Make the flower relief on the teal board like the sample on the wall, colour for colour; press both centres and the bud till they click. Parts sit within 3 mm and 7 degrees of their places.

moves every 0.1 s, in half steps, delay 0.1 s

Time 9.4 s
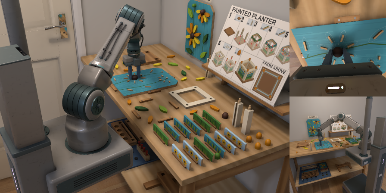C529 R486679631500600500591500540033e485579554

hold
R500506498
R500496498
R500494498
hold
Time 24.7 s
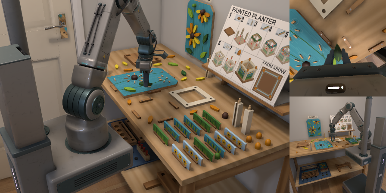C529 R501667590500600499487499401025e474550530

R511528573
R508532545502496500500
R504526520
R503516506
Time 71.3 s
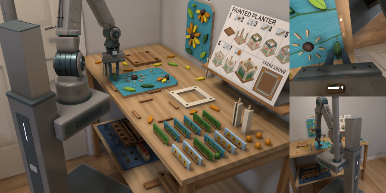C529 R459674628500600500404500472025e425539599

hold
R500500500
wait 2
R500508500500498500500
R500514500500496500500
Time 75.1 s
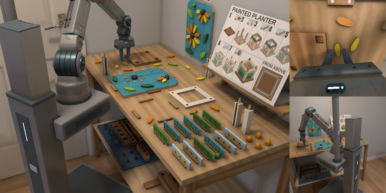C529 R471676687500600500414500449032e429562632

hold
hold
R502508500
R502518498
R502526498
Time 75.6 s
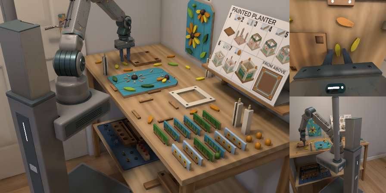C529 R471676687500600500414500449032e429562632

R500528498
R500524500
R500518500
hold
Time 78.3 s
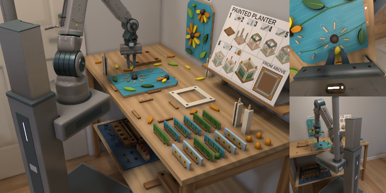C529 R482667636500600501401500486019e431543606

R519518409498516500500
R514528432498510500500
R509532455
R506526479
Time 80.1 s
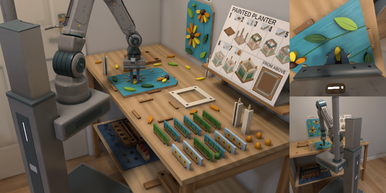C529 R486678618500600500400500496019e441545605

hold
R500504500500502500510
R500504500500502500507
hold
hold
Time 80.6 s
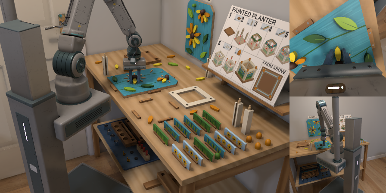C529 R486679618500600500400500497026e441545606

R500490500
R500474500
R511456509502498500500
R529442523
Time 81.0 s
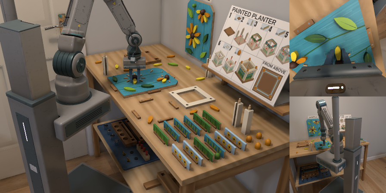C529 R486677618500600500400500497026e440544604

R553446542502494498500
R575462557503492496500
R591482568507488495500
R595494571509486495500
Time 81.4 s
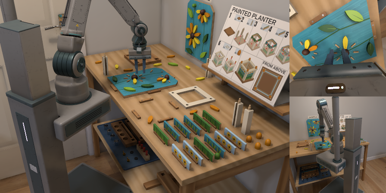C529 R495667625501600502400502493026e439543603

R595500571509484495500
R596502573509484495500
R596504573511484495500
R596504573511484495500
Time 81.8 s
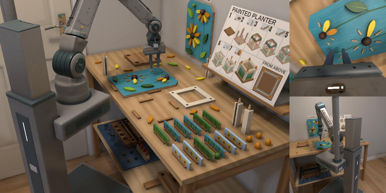C529 R515666640504600508402505483026e449551611

R596502573511482495500
R596502575511482495500
R596504573511484495500
R596504573511484495500
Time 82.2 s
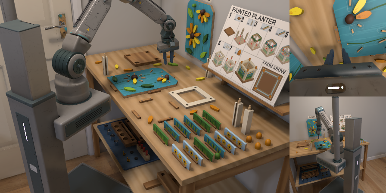C529 R534667655506599516405510472026e462562617

R591508572512486497500
R589514566510488497500
R573524554508492497500
R551532540
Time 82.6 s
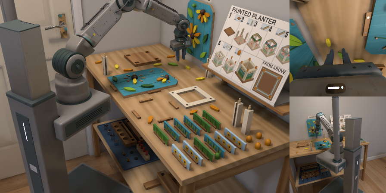C529 R553668670506597523408514463026e476578621

R527532523
R511524511
R504512502
hold
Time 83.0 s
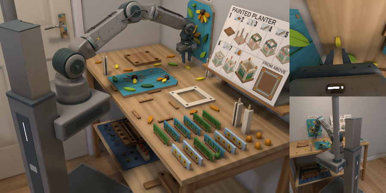C529 R560674675506597525409515462026e482589623

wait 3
R500500500
hold
hold
R500508500500498500500
R500518500
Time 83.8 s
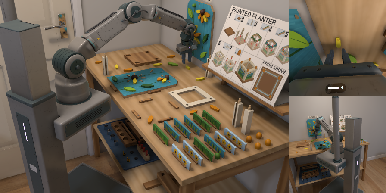C529 R560675675506597525409516462026e482589623

R502528500
R502528500
R500524500
R500516500
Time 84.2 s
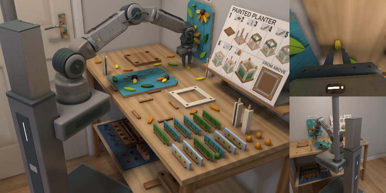C529 R561679675506597525409516461026e484592623

R500508500
hold
hold
R498500500500500500474
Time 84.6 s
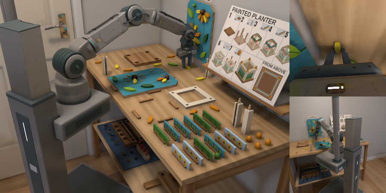C529 R561682675506597525409516461026e484593623

hold
R500500500
hold
hold
hold
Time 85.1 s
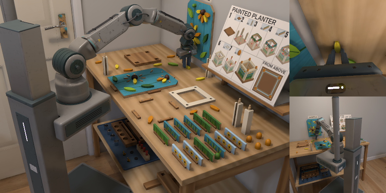C529 R560681675506597525409516461018e484593623

R500486500
R498466498
R489442489500498500500
R473434475498496502500
R448442456497492506500
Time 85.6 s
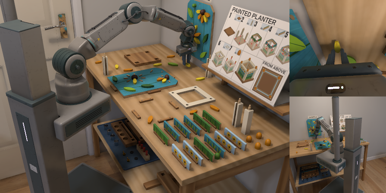C529 R560675675506597525409516461018e482588622

R428460438495490509500
R417478430495488511500
R412492426495486511500
R412502426493486511500
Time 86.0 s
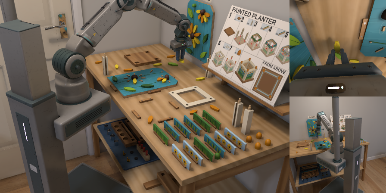C529 R547666663500597523411511455018e474572616

R412508426493486511500
R417512430493486511500
R423518433495488509500
R441524449
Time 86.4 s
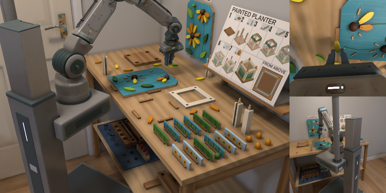C529 R529667648492598519416503446018e467560609

R460530467496496502500
R480526484498498502500
R494516497
R500506500
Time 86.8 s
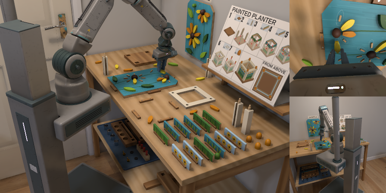C529 R520673641489598517418500443018e465557607

hold
hold
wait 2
R500502500496502502500
R500506500495502507500
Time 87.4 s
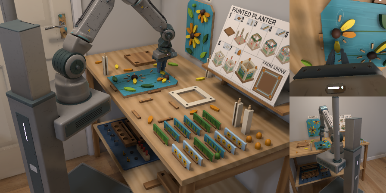C529 R520673641488598517418500443018e466557607

R500510502495502509500
R500510500495502509500
R500512500
R500514500
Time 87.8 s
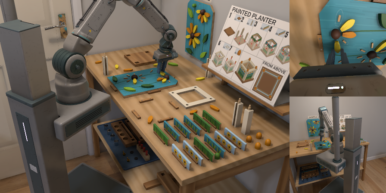C529 R520675641484598514417494445018e468560609

R500514500
R498512500
R498508500
hold
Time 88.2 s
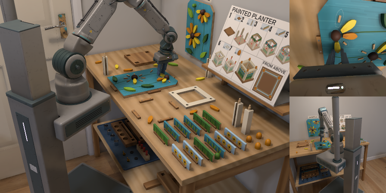C529 R520678641483598514417493445018e469561610

hold
R500504500500500502510
R500504500500500502505
hold
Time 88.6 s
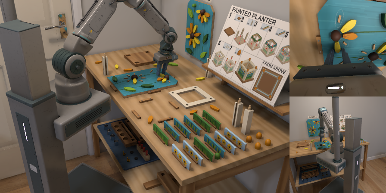C529 R520678641483598514417493445028e469562610

hold
R500492500
R500478500
R505460511498498498500
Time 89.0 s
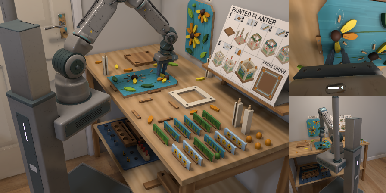C529 R520677641482597514417493445023e469562610

R514446529498494496500
R525450553497486494503
R537466572495478491500
R545484585493470489504
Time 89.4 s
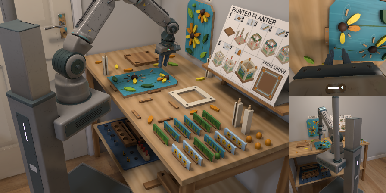C529 R524668648485598511421494440026e466560611

R545496591492466487500
R545504589494466487504
R547508589494468487500
R547514587496470486503
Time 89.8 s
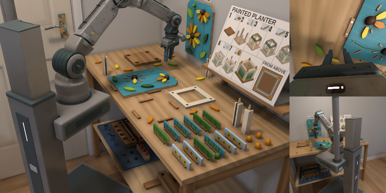C529 R533667666492600503436497423034e469571621

R543520585496472486500
R535528570499478490500
R524536547499488494500
R515534524502496496500
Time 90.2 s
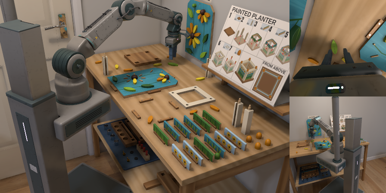C529 R541671682499600500451499413037e474588630

R507522509
R502510502
R500502500
R500500500
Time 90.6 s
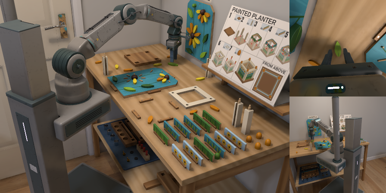C529 R542676684500600500452500412037e476593632

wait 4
R500508500500498500500
R500518498
R500528498
R502528500
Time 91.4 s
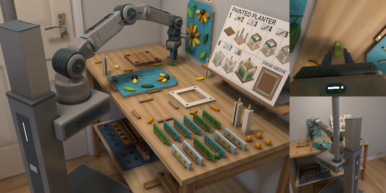C529 R542677684500600500452500412037e476594632

R502524500
R500516500
hold
R500502500
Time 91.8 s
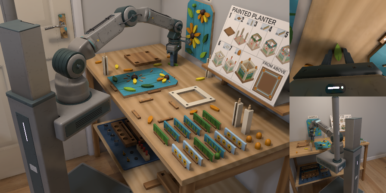C529 R543682684500600500452500412037e477596632

hold
R500500500500500500463
R500500500
hold
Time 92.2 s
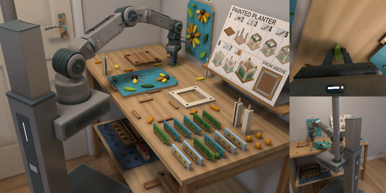C529 R543682684500600500452500412025e477596632

hold
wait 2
R500484500
R498466498500498500500
R491446491500486500500
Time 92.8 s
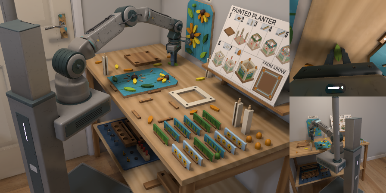C529 R543681684500600500453500412025e476596632

R482438484500472500500
R473444475498456500500
R466460470498446500500
R462476466498438500500
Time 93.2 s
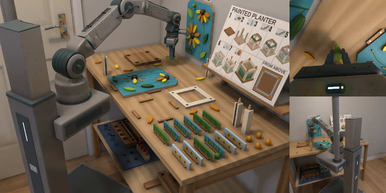C529 R539670680500600500474500403025e473585629

R462484466500438500500
R459490465500438500500
R459496465498438502500
R459498465498436500500
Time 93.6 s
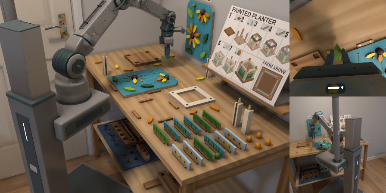C529 R530667673501600501518500402025e469573623

R459500465500438500500
R459502465500438500500
R459504465498438500500
R459506465498438500500
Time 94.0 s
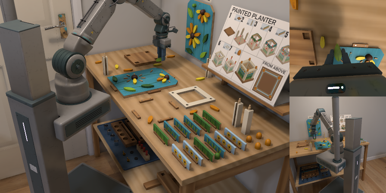C529 R522667666500600500559500419025e466564616

R459506465500438500500
R459510463500440500500
R459514465500444500500
R464524470498460500500
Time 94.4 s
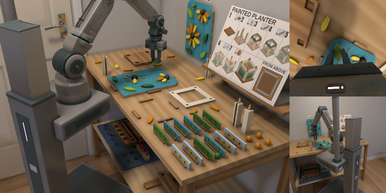C529 R514669659500600500587500451025e464558609

R471530477498478502500
R484526486498490502500
R495516495
hold
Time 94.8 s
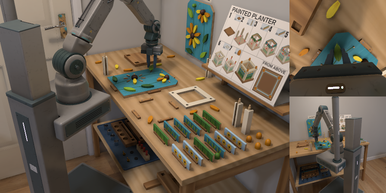C529 R509674654499600500594500466025e464556607

hold
R500500500
hold
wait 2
R500506500
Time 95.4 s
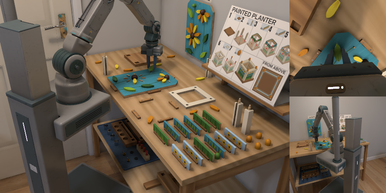C529 R509674654499600500594500465025e465557607

R498514502
R498518502
R500516500
R500514498
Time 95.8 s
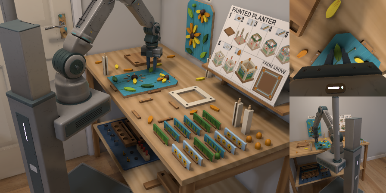C529 R509677655499600500594500465025e465558608

R500512500
R500508500
hold
hold
R500504500502502498510
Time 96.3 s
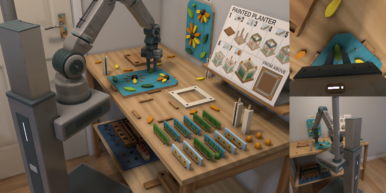C529 R509679654499600500594500465025e466559609

R500504500502502498507
R500504500500500500500
hold
R500490500
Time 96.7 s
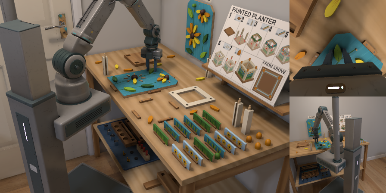C529 R509679654500600500594500465032e466559609

R500474500
R506454513502502500500
R518442534504508498500
R534446562509520495500
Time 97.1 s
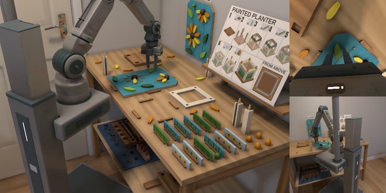C529 R509673656500600501593500464032e465557607

R547462589517534492500
R555482604521542489500
R560496610522548485500
R562500611522550481500
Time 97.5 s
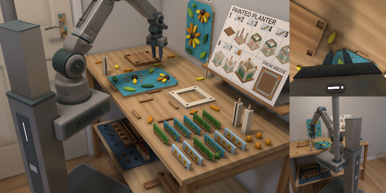C529 R519666674507599511582500443032e464560612

R562502611522550479500
R564504609519550477500
R563504607517550476500
R563508603515546476500
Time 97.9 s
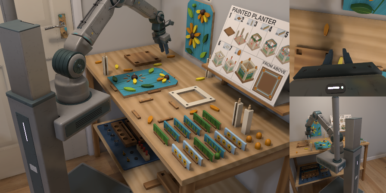C529 R532667696527595518557500418032e463571626

R558514598511540478500
R548524581508530483500
R531534559505518489500
R520534530
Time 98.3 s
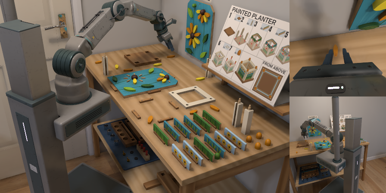C529 R543670715543589515534500406032e461592641

R509526511
R502512504
R500506500
R500502500
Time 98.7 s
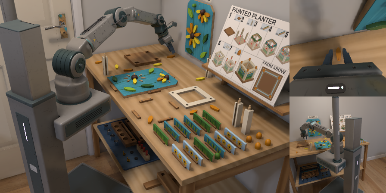C529 R544674718544588515533500405032e463601644

hold
hold
hold
R502508498
R504518498500502500500
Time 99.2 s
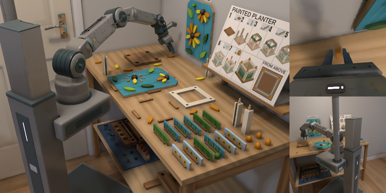C529 R544675718544588515533500405032e463601644

R504526498
R502528500
R500524498
R500518500
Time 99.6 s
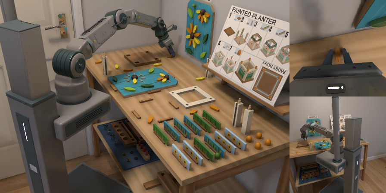C529 R545680717544588515532500405032e463603644

hold
hold
hold
R500500498500500500468
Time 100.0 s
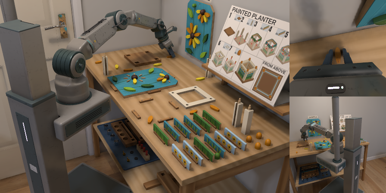C529 R545681717544588515532500405032e464605644

hold
R500500500
hold
hold
hold
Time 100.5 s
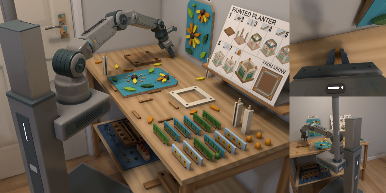C529 R545681717544588515532500405019e463605644

hold
R500484500
R500466498
R492442487500502500500
R484432470500506500500
R471436443500514500500
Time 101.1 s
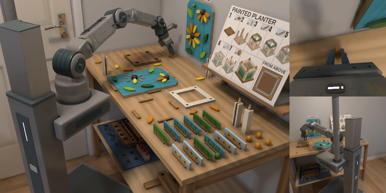C529 R544676716544588515531500405019e462600644

R460454420500522500500
R452476407500528500500
R452490401498534500500
R452500401498536500500
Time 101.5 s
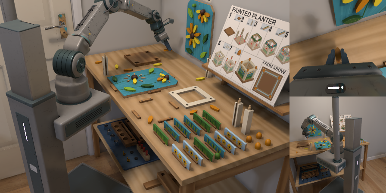C529 R537665702546588509518501402019e452580639

R450502401498538500500
R450502401498538500500
R449502399500538500500
R449502399500538502500
